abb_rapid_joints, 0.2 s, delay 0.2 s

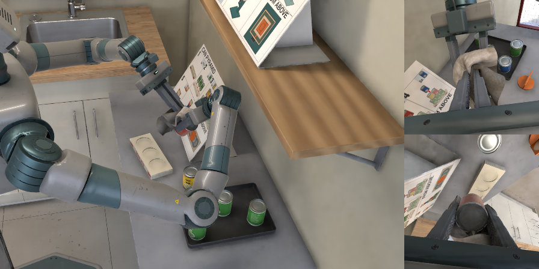R joints 60 26 -44 96 -87 94 140, 599 -38 227, -16 61 -77, -98 -20 5, 57. L joints 64 31 -56 126 -119 75 15, 584 -25 284, 40 -62 -67, -90 -42 -14, 9. Torso joints 776. Base. Camera 6 -1086 1225, 40 64 -65, 87 -49 6
T_ROB_R: MoveAbsJ [60.0,25.6,-44.4,95.7,-87.5,94.4,140.0], vmax, fine, tool0;
T_ROB_R: g_MoveTo 57.4;
T_ROB_L: MoveAbsJ [64.3,30.9,-55.9,125.8,-119.4,75.2,15.0], vmax, fine, tool0;
T_ROB_L: g_MoveTo 8.7;
Set_torso [776.5];
Set_base [0.0,0.0,0.0];

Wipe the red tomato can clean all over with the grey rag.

T_ROB_R: MoveAbsJ [59.6,25.2,-43.3,95.9,-88.0,95.2,127.8], vmax, fine, tool0;
T_ROB_R: g_MoveTo 47.2;
T_ROB_L: MoveAbsJ [55.0,37.3,-54.3,128.3,-122.8,65.0,9.6], vmax, fine, tool0;
T_ROB_L: g_MoveTo 6.0;
Set_torso [777.4];
Set_base [-0.2,0.3,0.0];
